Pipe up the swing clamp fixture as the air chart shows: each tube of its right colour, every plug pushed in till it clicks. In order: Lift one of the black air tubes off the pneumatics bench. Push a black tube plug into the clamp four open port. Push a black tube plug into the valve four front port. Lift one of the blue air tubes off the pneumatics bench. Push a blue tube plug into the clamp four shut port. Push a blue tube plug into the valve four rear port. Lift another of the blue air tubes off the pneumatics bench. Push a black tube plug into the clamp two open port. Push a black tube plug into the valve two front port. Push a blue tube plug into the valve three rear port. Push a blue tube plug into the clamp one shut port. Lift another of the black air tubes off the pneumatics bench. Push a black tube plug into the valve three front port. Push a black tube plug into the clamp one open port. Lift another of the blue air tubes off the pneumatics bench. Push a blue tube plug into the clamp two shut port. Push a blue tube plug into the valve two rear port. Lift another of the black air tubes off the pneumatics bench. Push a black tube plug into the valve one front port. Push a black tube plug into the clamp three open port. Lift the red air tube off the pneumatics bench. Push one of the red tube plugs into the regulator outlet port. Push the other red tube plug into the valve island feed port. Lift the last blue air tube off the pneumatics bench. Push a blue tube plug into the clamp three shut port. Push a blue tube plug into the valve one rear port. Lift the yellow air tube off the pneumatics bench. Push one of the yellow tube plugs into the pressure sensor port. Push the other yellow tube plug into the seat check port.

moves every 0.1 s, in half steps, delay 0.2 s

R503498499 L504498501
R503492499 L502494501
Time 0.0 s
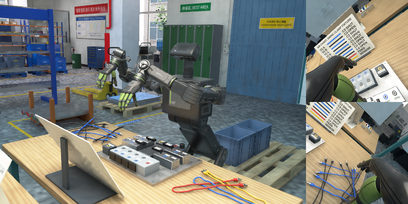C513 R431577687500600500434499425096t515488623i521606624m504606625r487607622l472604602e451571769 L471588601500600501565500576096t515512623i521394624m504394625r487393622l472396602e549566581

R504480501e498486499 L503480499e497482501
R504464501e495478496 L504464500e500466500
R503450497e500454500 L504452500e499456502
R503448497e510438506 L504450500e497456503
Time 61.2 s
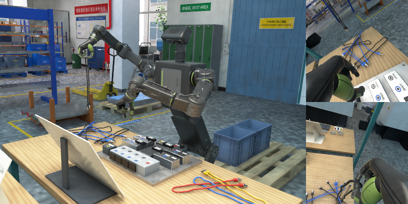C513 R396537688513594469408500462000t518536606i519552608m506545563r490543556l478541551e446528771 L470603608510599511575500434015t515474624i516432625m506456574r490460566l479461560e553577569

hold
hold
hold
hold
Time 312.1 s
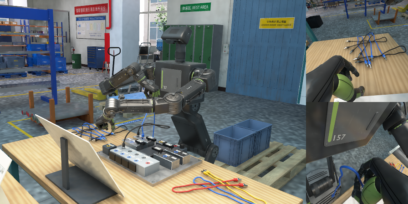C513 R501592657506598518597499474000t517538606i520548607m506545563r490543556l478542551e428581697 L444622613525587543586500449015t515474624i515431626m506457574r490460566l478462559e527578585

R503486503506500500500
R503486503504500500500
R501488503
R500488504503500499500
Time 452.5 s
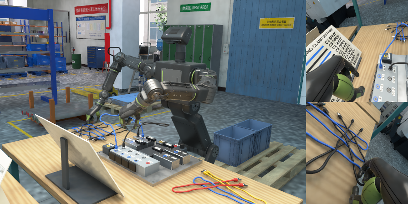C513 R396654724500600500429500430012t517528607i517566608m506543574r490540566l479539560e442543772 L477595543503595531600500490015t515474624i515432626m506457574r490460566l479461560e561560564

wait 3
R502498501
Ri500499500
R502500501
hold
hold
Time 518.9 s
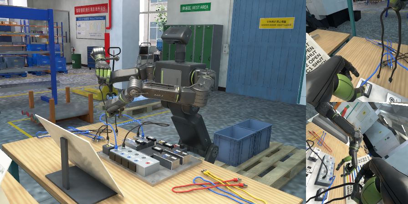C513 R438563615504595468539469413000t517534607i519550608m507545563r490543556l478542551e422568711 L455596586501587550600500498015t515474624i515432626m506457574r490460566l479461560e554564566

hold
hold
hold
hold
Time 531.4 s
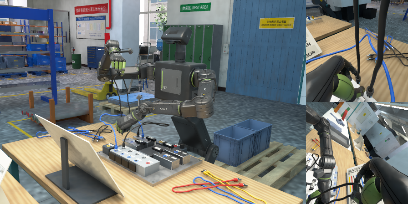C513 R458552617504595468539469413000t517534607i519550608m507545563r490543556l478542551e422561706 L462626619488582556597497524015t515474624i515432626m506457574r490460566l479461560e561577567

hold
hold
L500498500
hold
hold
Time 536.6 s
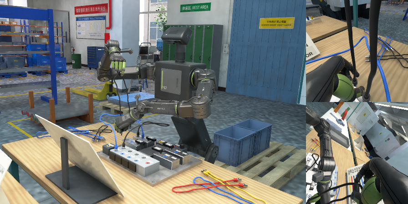C513 R458552617504595468539469413000t517534607i519550608m507545563r490543556l478542551e422561706 L459626622488582556597497524015t515474624i515433626m506456574r490460566l479461559e558578568

L505494487
L510490468
L515472450
L516452442
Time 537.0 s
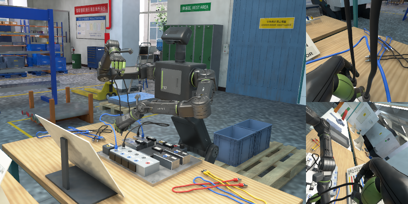C513 R458552617504595468539469413000t517534607i519550608m507545563r490543556l478542551e422561706 L460625620488582556597497524015t515474624i515433626m506456574r490460566l479461559e560577567

L512434447
L509424461
L507426471500500500500
L507438477
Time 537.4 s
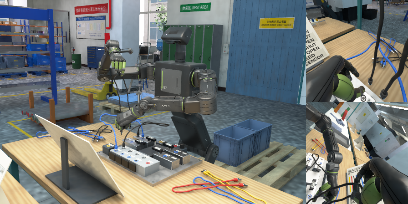C513 R458552617504595468539469413000t517534607i519550608m507545563r490543556l478542551e422561706 L462614608488582556597497524015t515474624i515433626m506456574r490460566l479461559e566570564

L505462487e503480497
L501484496e501488498
hold
hold
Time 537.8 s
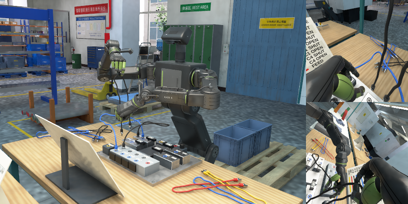C513 R458552617504595468539469413000t517534607i519550608m507545563r490543556l478542551e422561706 L463604604488582556597497524015t515474624i515433626m506456574r490460566l479461559e567565563

hold
hold
Li500499500
Lt500507501i500491501m499500507
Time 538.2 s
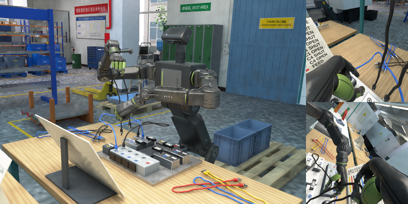C513 R458552617504595468539469413000t517534607i519550608m507545563r490543556l478542551e422561706 L463604604488582556597497524015t515474624i515433626m506456574r490460566l479461559e567565563

Lt500520502i501480502m498490530
Lt500531500i504472500m497462546
Lt500530497i507473497m499449540
Li506482497m502455519
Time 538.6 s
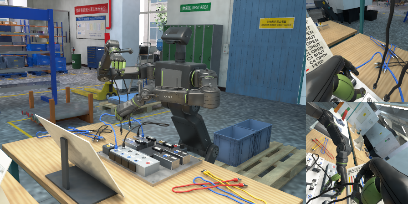C513 R458552617504595468539469413000t517534607i519550608m507545563r490543556l478542551e422561706 L463604604488582556597497524037t515487626i516417628m505453596r490460566l479461559e567565563

Li505491498m503474503
Lm502485499
Li501500500
Lm500496500
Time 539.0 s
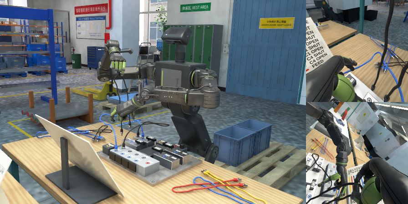C513 R458552617504595468539469413000t517534607i519550608m507545563r490543556l478542551e422561706 L463604604488582556597497524096t515511623i523395624m506399625r490460566l479461559e567565563

hold
hold
hold
hold
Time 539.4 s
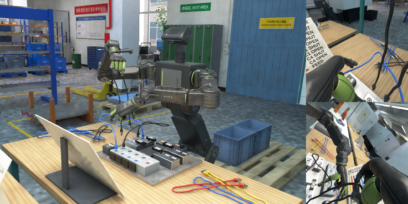C513 R458552617504595468539469413000t517534607i519550608m507545563r490543556l478542551e422561706 L463604604488582556597497524096t515512623i524396625m506393625r490460566l479461559e567565563

hold
hold
hold
hold
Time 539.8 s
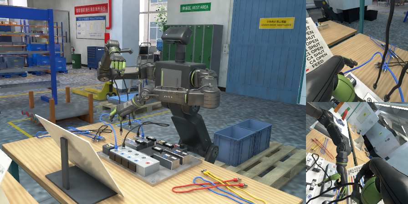C513 R458552617504595468539469413000t517534607i519550608m507545563r490543556l478542551e422561706 L463604604488582556597497524096t515512623i524396625m506393625r490460566l479461559e567565563

hold
hold
hold
hold
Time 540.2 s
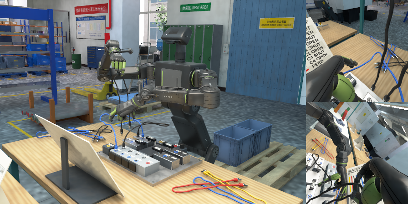C513 R458552617504595468539469413000t517534607i519550608m507545563r490543556l478542551e422561706 L463604604488582556597497524096t515512623i524396625m506393625r490460566l479461559e567565563

hold
hold
hold
hold
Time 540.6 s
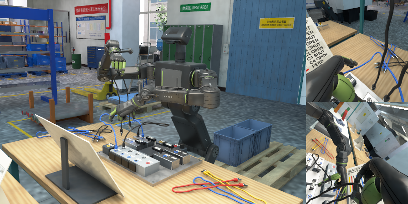C513 R458552617504595468539469413000t517534607i519550608m507545563r490543556l478542551e422561706 L463604604488582556597497524096t515512623i524396625m506393625r490460566l479461559e567565563

hold
hold
hold
hold
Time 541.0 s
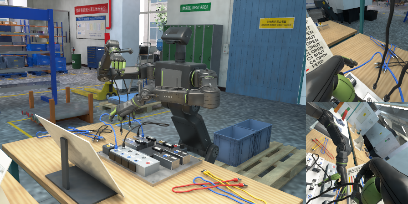C513 R458552617504595468539469413000t517534607i519550608m507545563r490543556l478542551e422561706 L463604604488582556597497524096t515512623i524396625m506393625r490460566l479461559e567565563

hold
hold
hold
hold
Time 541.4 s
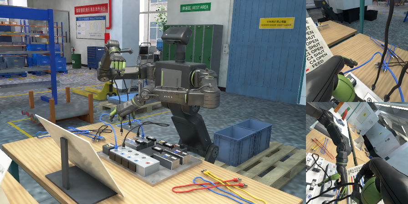C513 R458552617504595468539469413000t517534607i519550608m507545563r490543556l478542551e422561706 L463604604488582556597497524096t515512623i524396625m506393625r490460566l479461559e567565563

Lt500499501i500501500m500502500
Lt500482502i500512501m500512500
Lt500483501m500512500
Lt500487500i500508499m500512500
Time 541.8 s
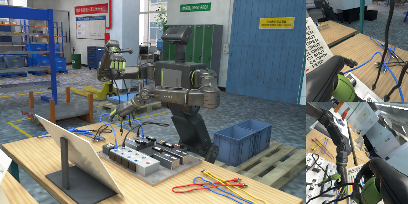C513 R458552617504595468539469413000t517534607i519550608m507545563r490543556l478542551e422561706 L463604604488582556597497524096t515511623i524398626m506395625r490460566l479461559e567565563

Lt500490500i500508499m500512500
Lt500485500i500510499m500512500
Lt500485500i500512500m500512500
Lt500489500i500512500m500512500
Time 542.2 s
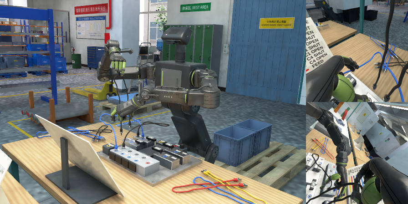C513 R458552617504595468539469413000t517534607i519550608m507545563r490543556l478542551e422561706 L463604604488582556597497524064t515491625i524412625m506412625r490460566l479461559e567565563

Lt500491500i500512500m500512500
Lt500499500i500511500m500511500
Lt500497500i500505500m500505500
Lt500499500i500500499m500501500
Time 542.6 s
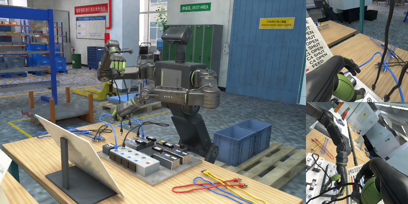C513 R458552617504595468539469413000t517534607i519550608m507545563r490543556l478542551e422561706 L463604604488582556597497524034t515476625i524428625m506428625r490460566l479461559e567565563

Lt501492498i500502499m500502499r500499499l500500499
Lt500499500i500500501m500501500r500500501l500499500
Lt501492498i500504500m500504499r500500499l500499499
Lt501486496i499508498m500508497r500500497l501500498
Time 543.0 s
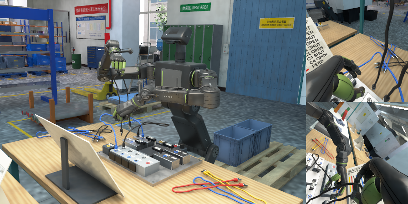C513 R458552617504595468539469413000t517534607i519550608m507545563r490543556l478542551e422561706 L463604604488582556597497524025t515472624i524432625m506432625r490460565l479461559e567565563

Lt500502501i500501500m500500501r500500501l500500501
L502506505498500499500t499508502r500500502
L502518511494500500500m500495502r500500502
L500528517491500501500i500498500
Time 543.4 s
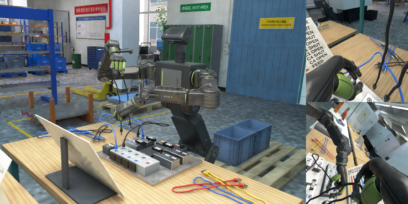C513 R458552617504595468539469413000t517534607i519550608m507545563r490543556l478542551e422561706 L463604604488582556597497524017t516467623i523435625m506436625r490460565l479461559e567565563

L499532519491500501500
L500534517491500501500
L500534517491500501500
L500534517492500499500
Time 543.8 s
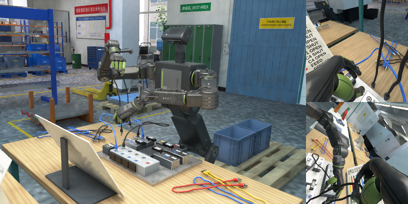C513 R458552617504595468539469413000t517534607i519550608m507545563r490543556l478542551e422561706 L463611607488585551597499525027t515474624i523432625m506432626r490460566l478461560e565568564

L501534515494500500500
L501532515496500500500
L499532513
L501522509e492508503
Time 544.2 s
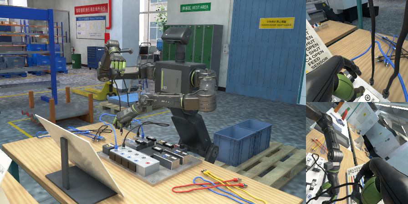C513 R458552617504595468539469413000t517534607i519550608m507545563r490543556l478542551e421561706 L462619610488588546597500525027t515474624i523432625m506432626r490460566l478461560e563571565

hold
hold
L502498501
hold
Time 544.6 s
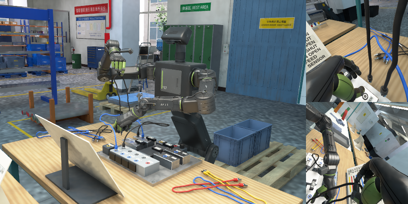C513 R458552617504595468539469413000t517534607i519550608m507545563r490543556l478542551e422561706 L462623611488588546597500525027t515474624i523432625m506432626r490460566l478461560e562572565

hold
hold
hold
L497510518501500496500
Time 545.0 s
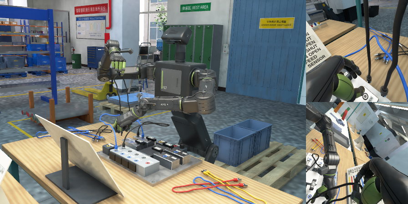C513 R458552617504595468539469413000t517534607i519550608m507545563r490543556l478542551e422561706 L462623611488588546597500525027t515474624i523432625m506432626r490460566l478461560e562572565

L493520536504500495500
L493516540
L494504532
L497498518500500500500
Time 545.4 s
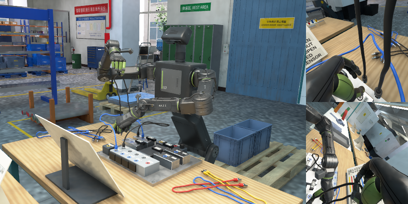C513 R458552617504595468539469413000t517534607i519550608m507545563r490543556l478542551e422561706 L461626616490587547597497525027t515474624i523432625m506432626r490460566l478461560e559575567

L502498507
hold
hold
Lt500494500i500504500m500506500
hold
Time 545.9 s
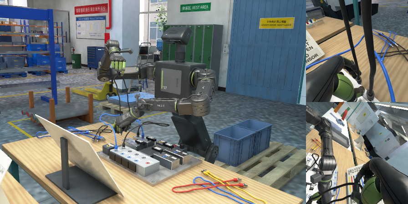C513 R458552617504595468539469413000t517534607i519550608m507545563r490543556l478542551e421561706 L460626619490587547597497525027t515474624i523432625m506432626r490460566l478461560e557575567

Li500504500m500506500
Lt500496500i500504500m500506500
Lt500496500i500504500m500506500
Lt500496500i500504500m500506499
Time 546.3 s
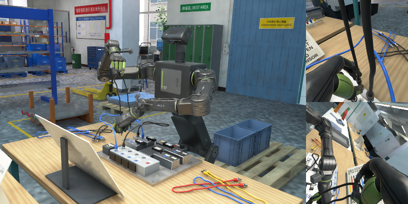C513 R458552617504595468539469413000t517534607i519550608m507545563r490543556l478542551e421561706 L460626619490587547597497525014t515468624i523437625m506440626r490460566l478461560e557576567

Lt500496500i500504500m500506499
Lt500499500i501500500m500501500
Lt501490497i499503499m499504498r500500499l501500499
Lt502481493i498507497m499507496r500500497l501500497
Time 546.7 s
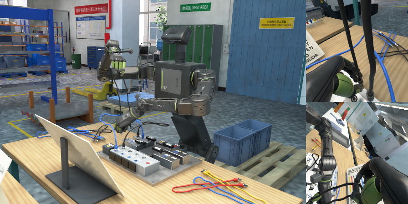C513 R458552617504595468539469413000t517534607i519550608m507545563r490543556l478542551e422561706 L460626619490587547597497525009t515466625i524440626m507444626r490460566l478461560e557575567

Lt503477491i498511496m499510495
Lt502480491i498512495r500500497l501500497
Lt503482493i497516494m500504499r500500497
Lt504484494m500504498r500500497l500500498
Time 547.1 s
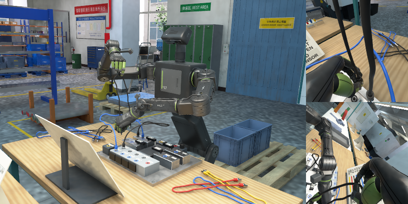C513 R458552617504595468539469413000t517534607i519550608m507545563r490543556l478542551e421561706 L460626619490587547597497525000t514460623i524438626m505451622r490460563l479461557e557575567

Lr500500497l500500498
L502498501m500505498r500500497l500500498
L503498497
L503498493t503487495i498512496m500503498l500500499
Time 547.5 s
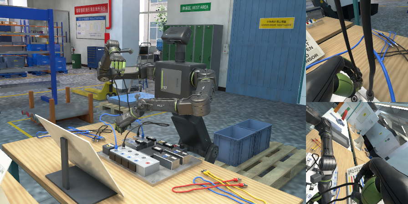C513 R458552617504595468539469413000t517534607i519550608m507545563r490543556l478542551e421561706 L460626619490587547597497525000t514460623i524438625m506452622r490460559l479460554e557575567

L503498493t501495498i499504499m500501499r500500501
Lt500501500i500499500m500498500l500500501
Lt500503500i500497500m500496500
Lt500504500i500495500m500494501
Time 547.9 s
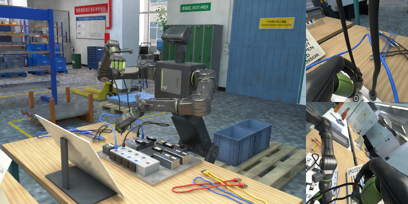C513 R458552617504595468539469413000t517534607i519550608m507545563r490543556l478542551e421561706 L460626617490587547597497525002t514462623i524437626m506452622r491460559l479460553e558575567

Lt500509500i500493499m500485502r500500502l500500502
Li500496500l501501503
Lt501505501i500502500m500491502r500500502
Lt501502501m500496501r500500502l501501502
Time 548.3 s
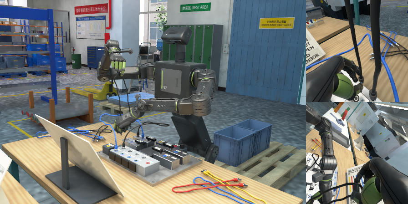C513 R458552617504595468539469413000t517534607i519550608m507545563r490543556l478542551e422561706 L460626617490587547597497525020t514470623i524431625m506439624r491461561l479461556e558575567

Lr500500502l500500502
Lr500500502
L502498505r500500502
L502498507l500500501
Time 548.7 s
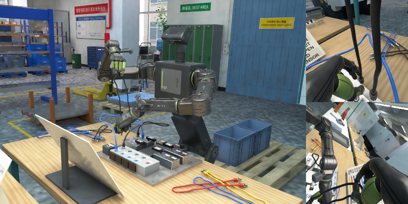C513 R458552617504595468539469413000t517534607i519550608m507545563r490543556l478542551e421561706 L460626617490587547597497525022t515472624i524434625m506435625r491461564l479461558e558575567

L501498509r499499501
L500498506r499499501
L500498504
L501498503r500500501
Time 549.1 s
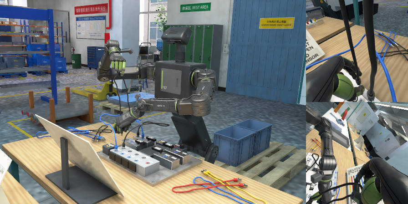C513 R458552617504595468539469413000t517534607i519550608m507545563r490543556l478542551e421561706 L460626619490587548597497525022t515472624i524434625m506435625r490460565l479461559e557576567

hold
Lt500495500i500505500m500504500
hold
Lt500495500i500506500m500504500
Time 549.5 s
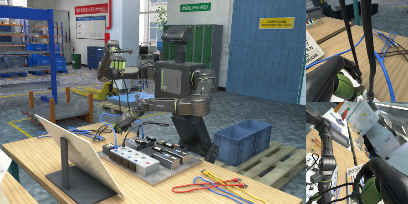C513 R458552617504595468539469413000t517534607i519550608m507545563r490543556l478542551e421561706 L460626619490587547597497525018t515469625i524437626m506437625r490460566l479461559e557576567

Lt500496500m500504500
Lt500494498i499503499m500502499r500500499
Lt501486495i499507497m500505497r500500497l500499498
Ll501500497
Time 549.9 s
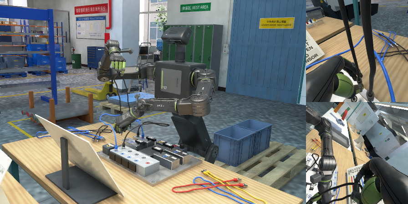C513 R458552617504595468539469413000t517534607i519550608m507545563r490543556l478542551e421561706 L460626619490587547597497525010t515465624i524441626m506441625r490460566l479461559e557576567

Li499508497m500505498r500500497l501499497
Lt502488496m500506498r500500497l501499497
Lr500500497
Lr500500497l500500498
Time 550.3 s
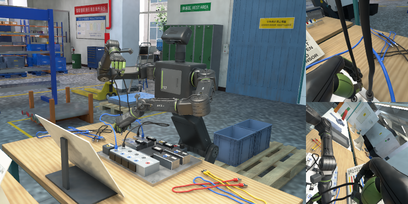C513 R458552617504595468539469413000t517534607i519550608m507545563r490543556l478542551e421561706 L460626619490587547597497525007t515463623i524441625m506441624r490460562l479460556e557576567

Lr500499497l500500498
Ll500500498
hold
R501500503 Lt502489497r500499498l500499498
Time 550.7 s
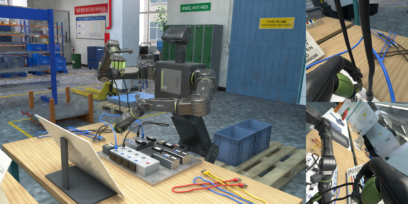C513 R458552617504595468539469413000t517534607i519550608m507545563r490543556l478542551e422561706 L460626619490587547597497525007t515463623i524441625m506441624r490459558l479460553e557576567

R499504502
R499508504 Lm500505498
R496512505 Lt502490496i498507498r499499499l500499499
R495514507 Lt502491497i498506498m500504498
R495518507 L504498500t502492497r500498499
